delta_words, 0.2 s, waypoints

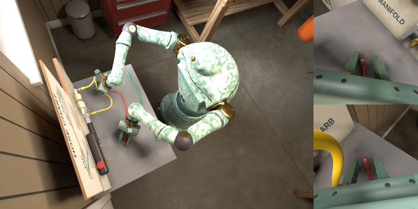R -236 1095 529, -65 75 16, 23 -1 97, 36. L -42 1086 194, -27 73 -63, -92 0 40, 36. Base. Camera 1134, 12 93 36, 99 -13 0

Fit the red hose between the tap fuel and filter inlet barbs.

R left 2 up 2 near 1 tipleft 1 open 1 L right 0 tipaway 0 B500500500
